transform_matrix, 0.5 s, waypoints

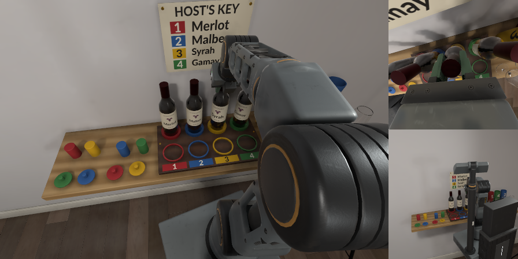R 436 -125 223, 48 -15 -86, -29 -96 0, 28. Base. Camera 12 139 592, 59 -23 -77, -36 -93 0
matrix: 0.828 -0.290 0.480 0.436 -0.250 -0.957 -0.146 -0.125 0.502 0.001 -0.865 0.223; gripper: 0.028
base: 0.000 0.000 0.000

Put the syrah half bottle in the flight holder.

matrix: 0.828 -0.290 0.481 0.436 -0.250 -0.957 -0.146 -0.125 0.502 0.000 -0.865 0.216; gripper: 0.001
